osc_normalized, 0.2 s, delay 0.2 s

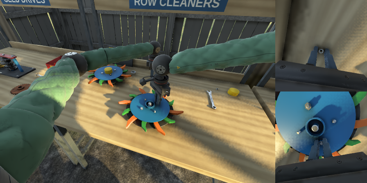R 632 80 65, 0 0 -100, 76 65 0, 12. L 965 185 13, 0 0 -100, -98 -19 0, 21. Base. Camera 147 29 519, 74 24 -63, 31 -95 0

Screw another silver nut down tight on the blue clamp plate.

[-0.003, -0.001, -0.001, 0.012, -0.008, -0.064, 0.51, 0.000, 0.000, 0.000, 0.000, 0.000, 0.000, 0.62, 0.000, 0.000, 0.000]
